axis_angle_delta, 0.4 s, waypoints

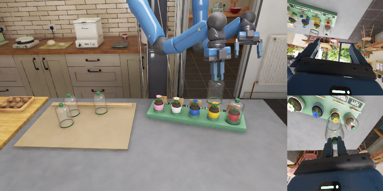R 592 25 1135, 29 -2 -96, 10 99 1, 18. L 462 284 1161, 64 -37 -67, 50 87 0, 94. Base. Camera 1232 -470 1487, -84 22 -50, 27 96 -4

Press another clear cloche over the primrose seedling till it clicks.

right position: 0.2 1.3 -0.5; rotation: -0.18 0.98 0.11 2.1; gripper: 0.8
left position: 0.0 -0.1 0.0
base: 0.0 0.0 0.0
